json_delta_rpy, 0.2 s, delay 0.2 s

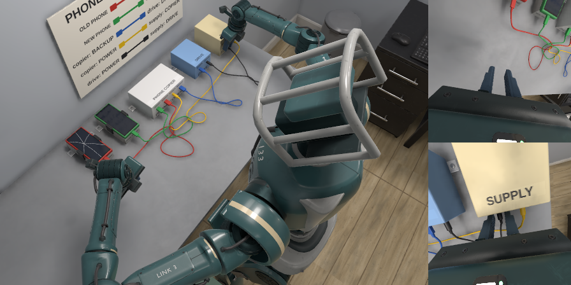R 583 -494 53, 20 0 -98, -1 -100 0, 22. L 411 237 157, 15 -29 -95, 1 -96 29, 23. Base. Camera -4 475 1122, 27 -44 -85, -80 -60 5

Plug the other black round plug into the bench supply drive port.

{"right": {"position": {"x": -21.6, "y": 9.2, "z": 25.4}}}
